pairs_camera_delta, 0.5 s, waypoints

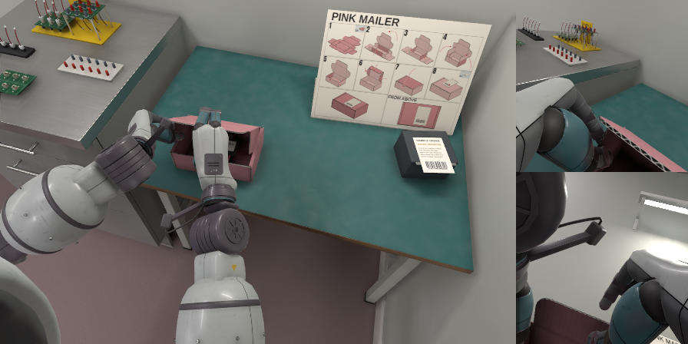R -110 -100 725, -12 -51 85, 6 -86 -51, 21, tips 21 30 153, 22 87 155, 8 55 93. L -212 -102 848, 46 1 89, 69 63 -36, 0, tips 21 -46 153, 24 -70 155, 9 -56 79. Base. Camera 740, 0 -58 -82

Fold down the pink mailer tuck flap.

R: position x=-5 y=+5 z=+10 rotation rx=+2.1 ry=+2.5 rz=+2.8 grip=-13 thumb thumb_x=+0 thumb_y=+8 thumb_z=+0 index index_x=+1 index_y=-9 index_z=+0 middle middle_x=+0 middle_y=+0 middle_z=+0 | L: position x=-1 y=+0 z=+0 rotation rx=-0.1 ry=+2.4 rz=+3.5 grip=+1 thumb thumb_x=+0 thumb_y=+2 thumb_z=+0 index index_x=+0 index_y=-2 index_z=+0 middle middle_x=+0 middle_y=+0 middle_z=+0 | base forward=+0 left=+0 turn_left=+0.0
